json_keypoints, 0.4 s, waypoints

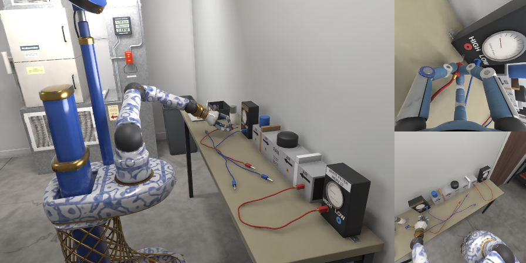R 581 381 53, 84 -14 -52, 11 -90 43, 7, tips 0 -15 145, 5 2 142, -13 7 145. Base. Camera 165 -1058 610, 15 92 -36, 98 -18 -5
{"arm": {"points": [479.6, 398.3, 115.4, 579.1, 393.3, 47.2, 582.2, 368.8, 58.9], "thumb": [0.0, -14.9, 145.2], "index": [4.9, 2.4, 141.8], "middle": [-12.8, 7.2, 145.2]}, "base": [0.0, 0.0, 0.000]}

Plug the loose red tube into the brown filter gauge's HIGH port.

{"arm": {"points": [507.3, 400.1, 113.4, 608.1, 390.4, 48.2, 609.8, 372.4, 56.7], "thumb": [-1.0, -3.8, 139.3], "index": [5.9, 2.4, 142.8], "middle": [-2.7, -5.0, 137.3]}, "base": [-0.1, 0.0, 0.000]}
